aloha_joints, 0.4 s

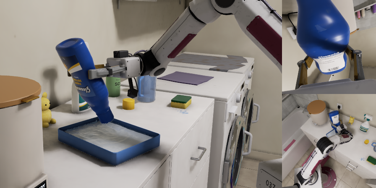R joints 60 44 93 -82 -82 49, 560 -395 1091, 95 32 -1, -31 94 12, 101. Camera 812 635 1322, -38 -89 -26, -92 38 3
[1.049, 0.765, 1.629, -1.428, -1.431, 0.860, 0.70]

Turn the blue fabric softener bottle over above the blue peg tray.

[1.030, 0.691, 1.783, -1.410, -1.418, 0.452, 0.63]
